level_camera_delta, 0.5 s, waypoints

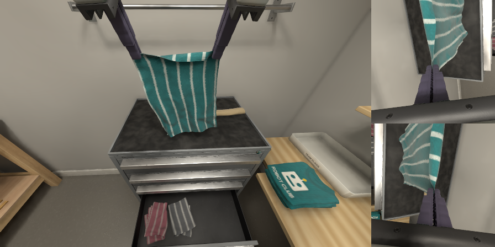R 86 67 384, -8 85 52, -4 -53 85, 3. L -132 66 370, 3 85 53, 4 53 -85, 2. Base. Head -3 40. Camera 1381, 0 64 77, 100 0 0

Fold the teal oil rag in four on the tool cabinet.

R501510482500500500501 L501502483500500500501 B499500500
